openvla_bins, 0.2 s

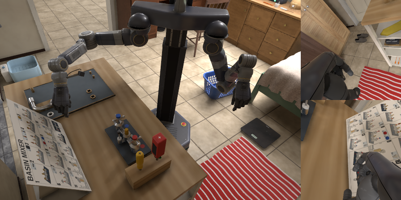R -410 60 1009, -4 72 69, 16 68 -71, 27, tips 17 17 107, 16 77 108, 6 43 74, -10 40 66, -21 39 59. L 438 31 1054, -4 72 69, 15 -68 72, 18, tips 15 -24 125, 15 -69 125, 6 -44 74, -10 -40 66, -22 -39 59. Base. Camera 1693, 4 -72 -70

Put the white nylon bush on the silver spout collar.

101 123 137 127 150 148 72 128 128 128 128 128 128 128 128 128 128 128 128 128 128 128 128 128 128 128 128 128 46 128 128 128 128 128 128 128 128 128 128 128 128 128 128 128 128 128 128
